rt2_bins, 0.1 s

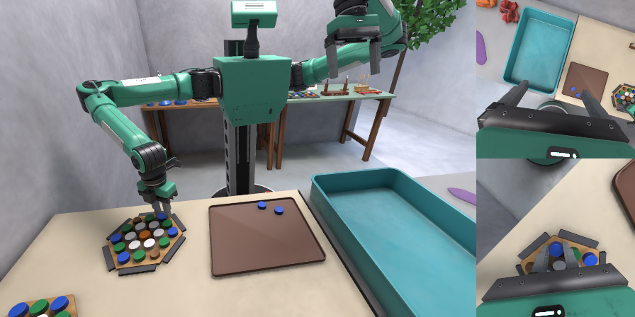R 503 -467 811, 0 0 -100, 64 77 0, 29. L 620 59 1230, 39 1 -92, -4 -100 -3, 110. Base. Camera 1081 -391 1313, -83 26 -50, 30 95 -1

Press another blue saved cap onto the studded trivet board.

0 128 128 130 128 128 128 254 128 128 128 128 128 128 0 128 128 128
